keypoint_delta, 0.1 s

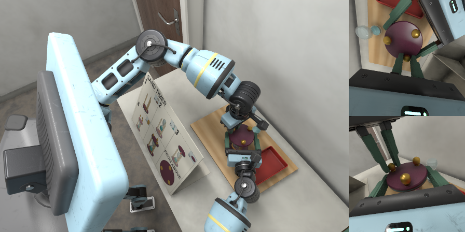R 183 753 329, 8 14 99, 100 1 -8, 95. L 153 720 346, 0 100 0, -84 0 -54, 20. Base. Camera 886, -9 86 50, 100 10 0

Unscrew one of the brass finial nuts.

R500500500509500499488500501 L499502501489500518513500481
